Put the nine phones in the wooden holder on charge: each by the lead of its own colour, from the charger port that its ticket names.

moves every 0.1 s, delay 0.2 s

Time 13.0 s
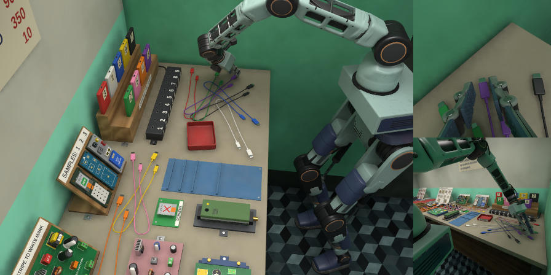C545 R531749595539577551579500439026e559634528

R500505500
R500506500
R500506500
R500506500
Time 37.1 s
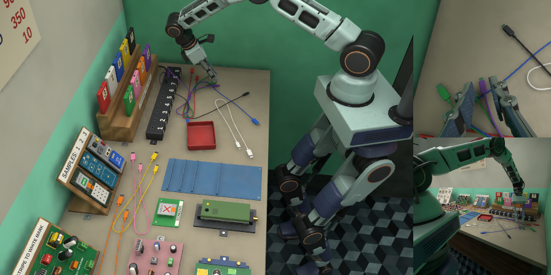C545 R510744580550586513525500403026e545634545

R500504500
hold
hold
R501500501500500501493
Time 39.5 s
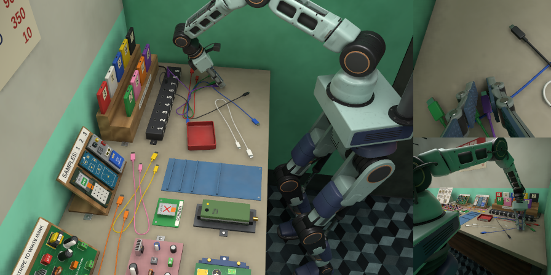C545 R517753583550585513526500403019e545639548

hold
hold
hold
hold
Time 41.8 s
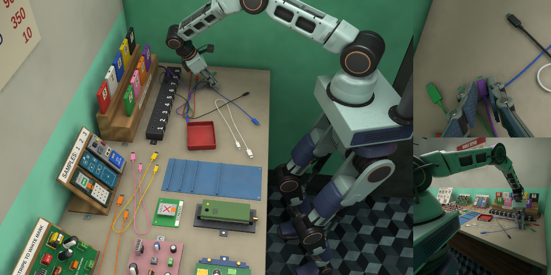C545 R510753581550585514527501404018e542643546

hold
hold
R500501501
R500496501
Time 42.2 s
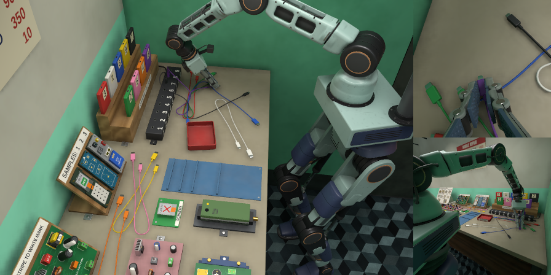C545 R510753581550585514527500404011e542643546

R500490501
R500482500
R500479500
R500486500
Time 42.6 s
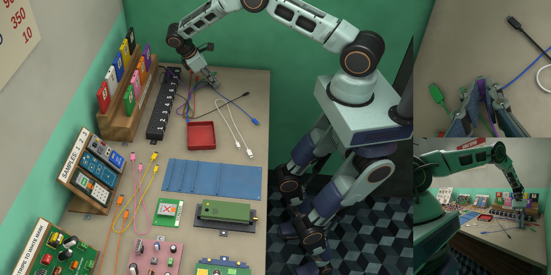C545 R510750582550585515527501404011e543641546

hold
R500500500
hold
R500498500
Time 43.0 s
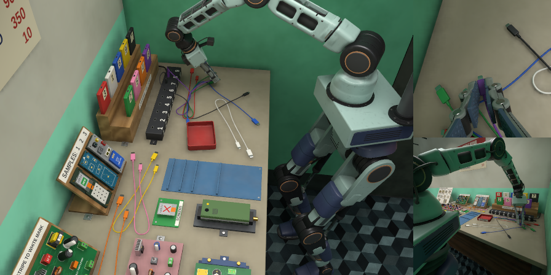C545 R510746582550585514527501404011e544637546

R498488500500501502500
R495477501500501506500
R485470503501503514500
R473470505501505521500
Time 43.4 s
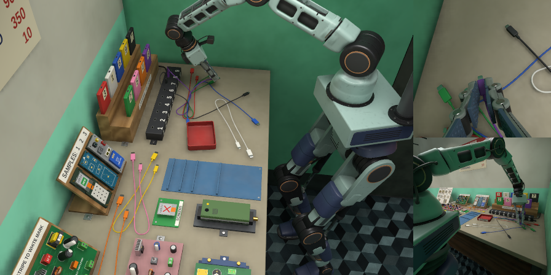C545 R510742582548586514526501403011e544636545

R462472507501506527500
R455475508501506531500
R453475508500507533500
R453474506499507534500
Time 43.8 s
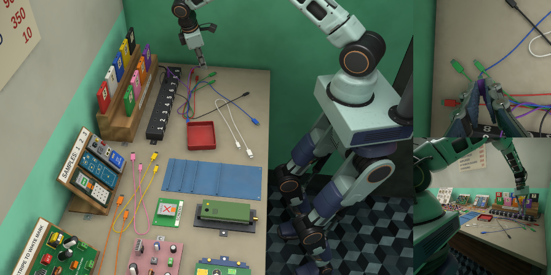C545 R497730584518597514517511402011e553620546

R455472505498506534500e531478511
R456470504497506533500
R455467504496505534500
R454466504495503534500
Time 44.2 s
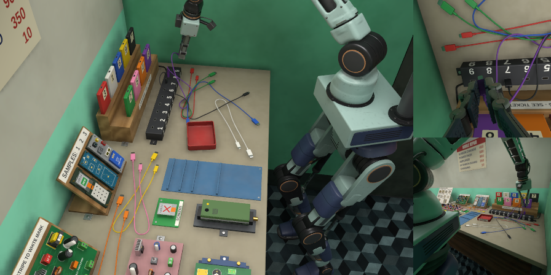C545 R477718587472595514501515401011e566608548

R456468505495502532500
R460473506495502528500
R468486504496502522500
R476500503497501517500
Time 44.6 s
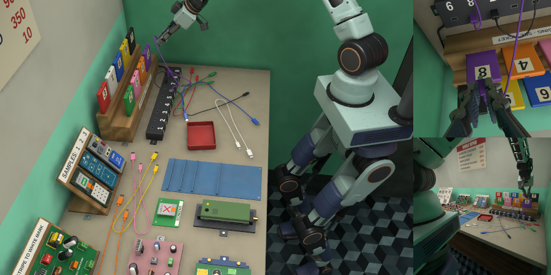C545 R458704589433573511490506401011e576607557

R484514501498500510500
R491519501499500505500
R496514500500500502500
hold
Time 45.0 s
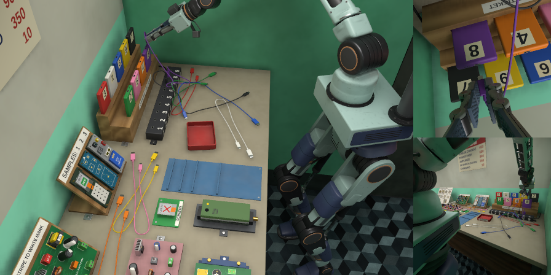C545 R449705590419558510488500401011e579617568

hold
hold
hold
hold
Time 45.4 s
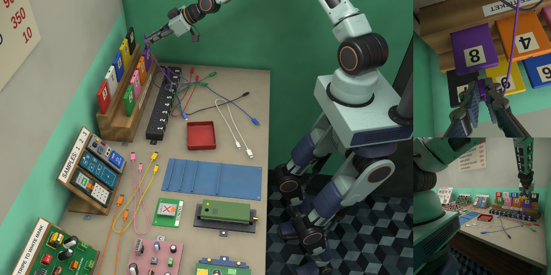C545 R449707590419557510488500401011e579621570

hold
R498503501500500501500
R497505502
R498506502500500501500
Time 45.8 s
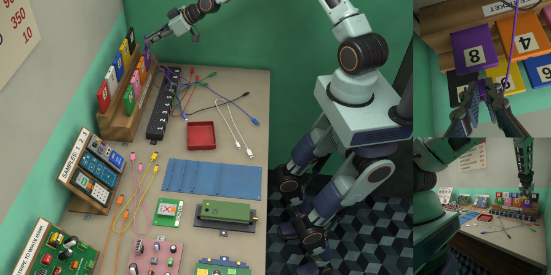C545 R449708590419557510488500401011e579620570

R500505500
R500504500
R500504500
R500505500
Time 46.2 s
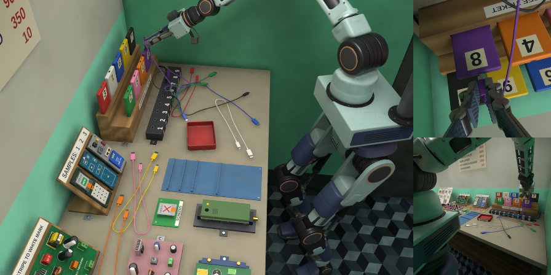C545 R448710591418556510488500401011e578623571

R501508500
R501511500
R501514499
R502517499
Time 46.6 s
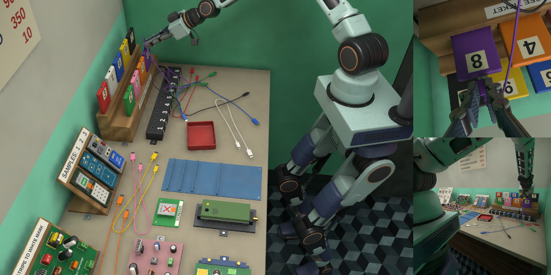C545 R448711591417555510488501401011e578624572

R502518500
R501517500
R501516500
hold
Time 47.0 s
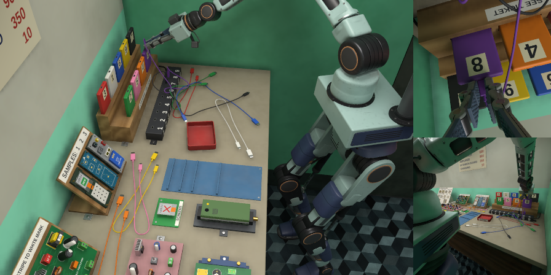C545 R448712591416554511488501401011e578626573

hold
R501512500
R501508500
R500504500
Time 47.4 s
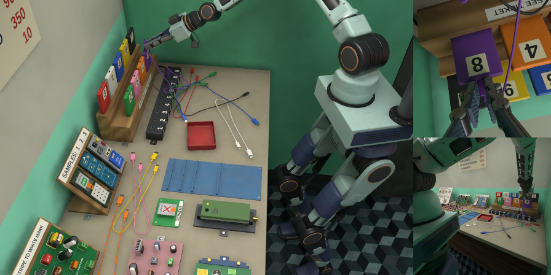C545 R448712591416553511488501401011e578627573

R500501500
R500500500
hold
R500500500
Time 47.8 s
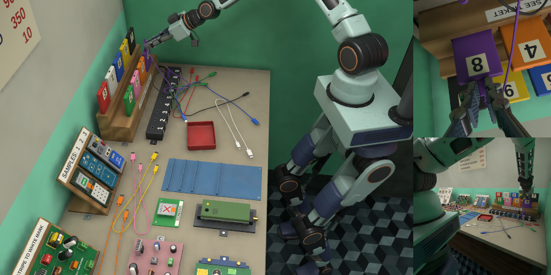C545 R448712591418556510488501401011e578625572

hold
hold
R500500500500500500510
hold
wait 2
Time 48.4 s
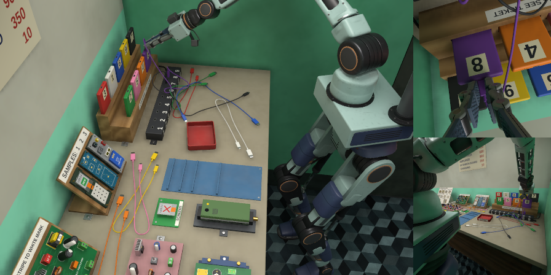C545 R448712591418556510488501401015e578625572

R504496499499500500500
R513489498
R523485493496502498500
R532485486492504495500
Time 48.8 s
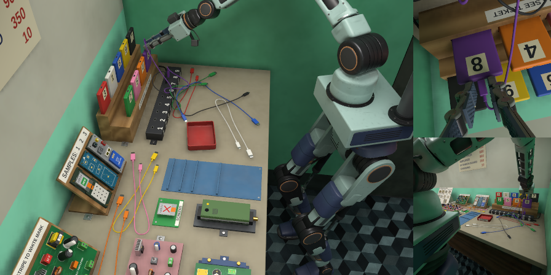C545 R448712591418556510488500401022e578624572

R537493475489507492500
R541504465487510490500
R541513458486512488503
R541518457486513487500
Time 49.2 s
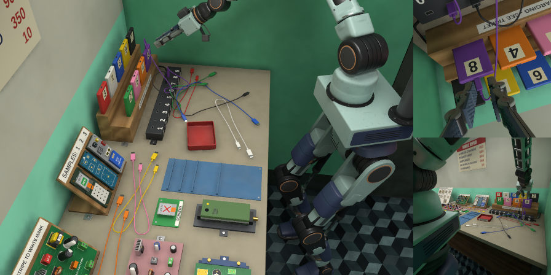C545 R461707585422562509482491402022e586611567

R540520457485513487500
R541522458484512487500
R542523459483511486500
R543523460481510485500
